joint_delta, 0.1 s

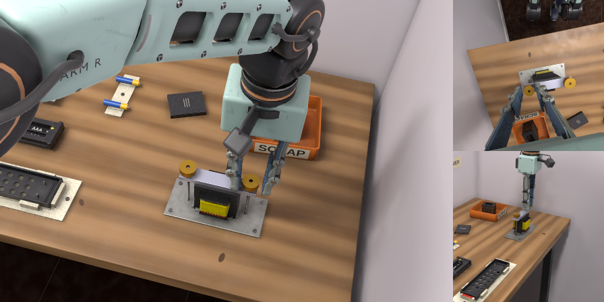R joints 21 33 3 87 -2 61 -33, 544 -176 102, -1 0 -100, -26 97 0, 31. Torso joints 268. Camera 117 -292 727, 57 21 -79, 41 -91 6

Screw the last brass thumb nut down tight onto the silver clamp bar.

R540502561503459499251500
